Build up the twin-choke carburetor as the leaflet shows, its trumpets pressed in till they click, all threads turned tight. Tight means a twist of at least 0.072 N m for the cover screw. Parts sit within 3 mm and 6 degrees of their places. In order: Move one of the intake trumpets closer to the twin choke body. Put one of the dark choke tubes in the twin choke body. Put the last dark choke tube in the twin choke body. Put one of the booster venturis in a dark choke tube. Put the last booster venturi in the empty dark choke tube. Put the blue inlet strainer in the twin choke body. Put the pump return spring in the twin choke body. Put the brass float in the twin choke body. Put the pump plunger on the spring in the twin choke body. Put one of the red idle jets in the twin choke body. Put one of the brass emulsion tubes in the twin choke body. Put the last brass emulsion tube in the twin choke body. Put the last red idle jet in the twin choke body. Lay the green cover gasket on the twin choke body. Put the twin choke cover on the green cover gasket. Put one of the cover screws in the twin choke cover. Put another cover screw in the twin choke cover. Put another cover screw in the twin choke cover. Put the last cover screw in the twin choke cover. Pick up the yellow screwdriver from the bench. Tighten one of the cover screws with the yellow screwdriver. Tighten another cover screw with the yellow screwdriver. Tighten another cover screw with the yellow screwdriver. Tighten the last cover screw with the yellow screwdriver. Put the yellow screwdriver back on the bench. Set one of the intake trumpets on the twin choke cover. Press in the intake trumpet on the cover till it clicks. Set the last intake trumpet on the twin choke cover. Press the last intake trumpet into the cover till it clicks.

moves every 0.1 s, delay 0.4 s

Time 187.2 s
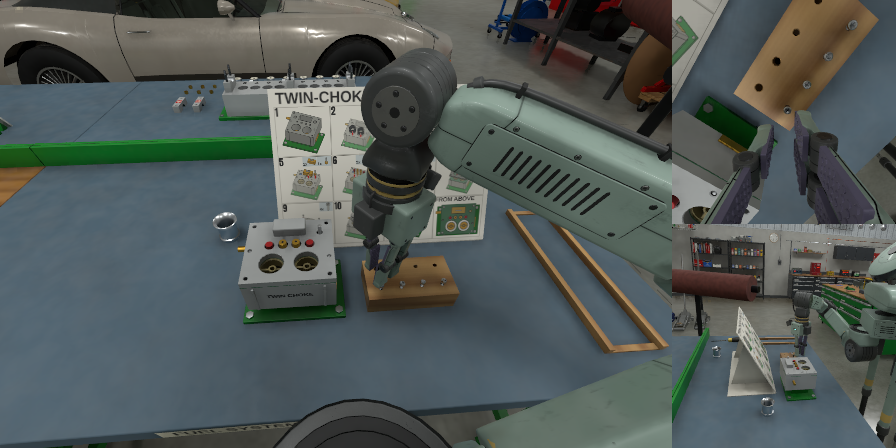C545 R516588317500600500567500426018e588550266 E513545

hold
R500501500
R500505500
R500509500
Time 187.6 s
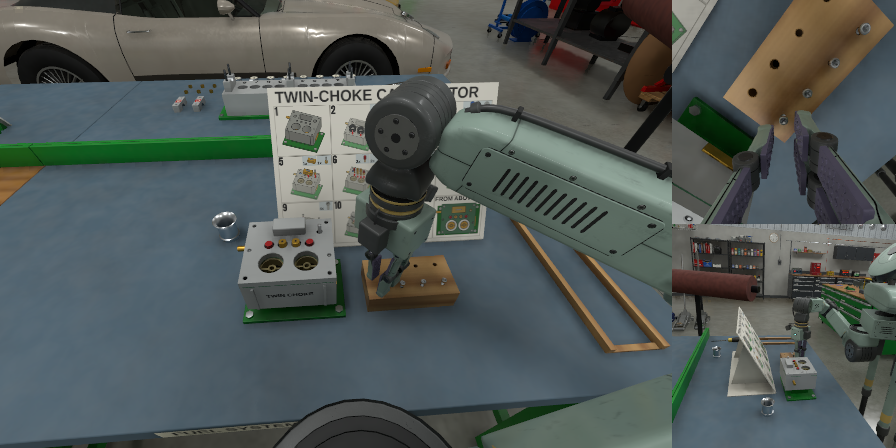C545 R517592316500600500570500429018e589550264 E513545

R500510501
R500509501
R500505500
hold
hold
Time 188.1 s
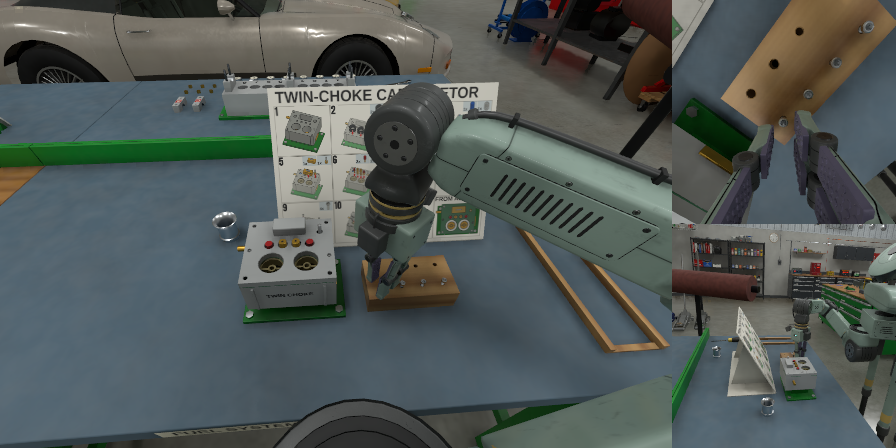C545 R517595316500600500570500429018e589552264 E513545

R500500500500499500490
hold
hold
hold
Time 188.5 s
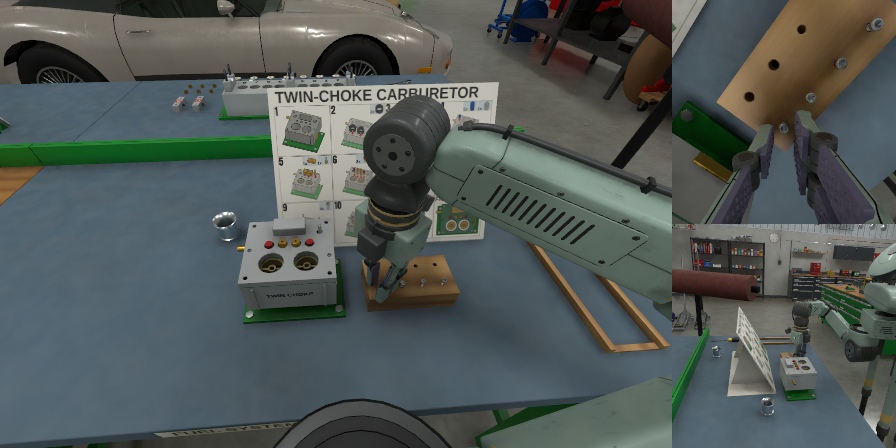C545 R517597316500600500570500429018e589552264 E513545

hold
hold
R500500500500500500497
hold
